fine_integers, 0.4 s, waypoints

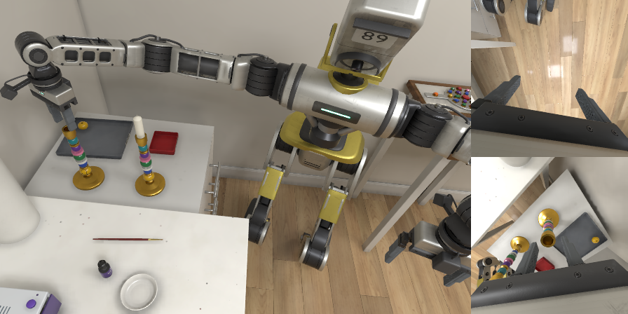R 365 -662 244, 0 -1 -100, -16 -99 1, 46. L 373 265 218, 0 0 -100, 0 100 0, 110. Base. Camera 789 -37 819, -65 -21 -73, -38 92 8
36501,-66175,24377,31249,-2578,-11,4600,37291,26506,21811,-2,31408,-9,11000,0,0,0

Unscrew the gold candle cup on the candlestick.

36354,-66300,21281,31262,-2585,4,4600,37288,26506,21812,-5,31408,-6,11000,0,-2,2
